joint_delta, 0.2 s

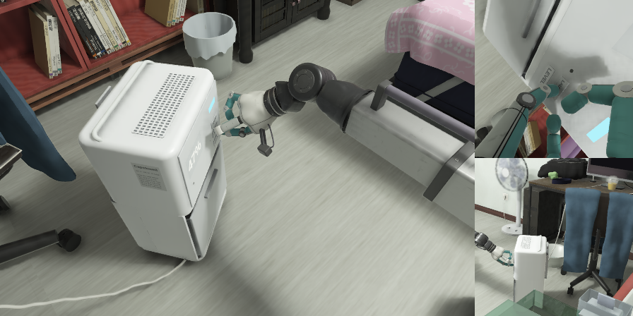R joints 4 139 139 36 -52 -49, 927 45 359, 65 41 -64, 54 34 77, 9, tips 0 0 146, 16 10 108, -16 9 109. Torso joints 36. Camera 494 381 904, 48 -42 -77, -69 -72 -4

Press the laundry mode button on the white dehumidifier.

R497503503498500502501t500500500i500500500m501500500
